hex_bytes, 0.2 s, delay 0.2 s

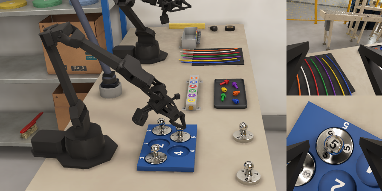R 63 699 1258, 46 87 19, 39 -1 -92, 66. L 179 519 2138, 80 14 -58, -57 -9 -82, 66. Camera 777, -3 42 91, 100 8 0

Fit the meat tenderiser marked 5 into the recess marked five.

8018056D47F98017F3001800800800800800800000
